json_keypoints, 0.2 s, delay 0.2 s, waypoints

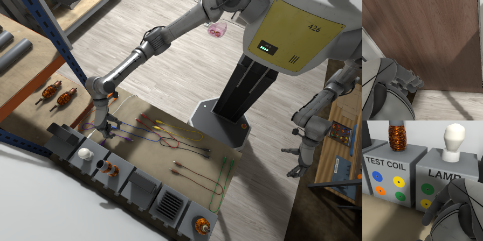R 620 -471 868, -3 52 -85, 100 6 0, 13, tips 16 30 122, 18 71 124, 7 47 80, -11 43 71. L 332 326 848, 12 -17 -98, -82 -58 0, 104, tips 9 10 133, 25 -112 135, 7 -113 135, -11 -113 131. Base. Camera 763 -117 1720, -38 -12 -92, -48 88 8
{"right": {"points": [623.2, -533.9, 970.5, 603.4, -472.0, 868.3, 636.0, -470.0, 868.4], "thumb": [16.3, 30.1, 121.9], "index": [17.7, 71.4, 123.9], "middle": [7.0, 46.7, 79.8], "ring": [-10.7, 43.5, 71.0]}, "left": {"points": [318.0, 346.2, 965.8, 281.8, 290.2, 848.4, 383.0, 361.3, 848.4], "thumb": [8.8, 9.9, 133.1], "index": [24.9, -112.4, 134.9], "middle": [6.5, -112.6, 135.3], "ring": [-11.4, -113.3, 131.3]}, "base": [0.0, 0.0, 0.000]}

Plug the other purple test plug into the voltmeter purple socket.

{"right": {"points": [625.2, -526.6, 953.8, 601.1, -465.0, 852.3, 634.2, -461.0, 852.4], "thumb": [16.6, 30.0, 122.0], "index": [17.9, 70.8, 122.9], "middle": [7.0, 46.8, 80.0], "ring": [-10.7, 43.5, 70.2]}, "left": {"points": [317.8, 347.2, 965.4, 281.2, 291.2, 848.2, 383.4, 360.9, 848.2]}, "base": [0.0, -0.2, 0.000]}
